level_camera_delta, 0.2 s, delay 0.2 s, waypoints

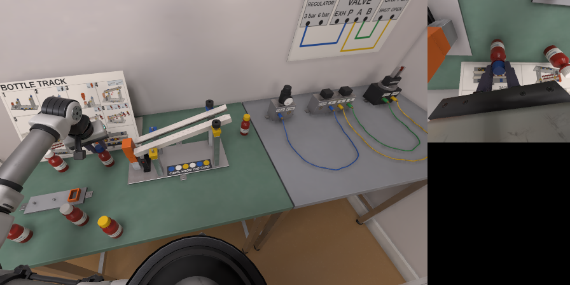R -409 524 436, -13 96 26, -88 1 -48, 26. Base. Camera 625, 0 75 66, 100 0 0

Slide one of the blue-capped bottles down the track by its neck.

R526419518499500500492 B500500500
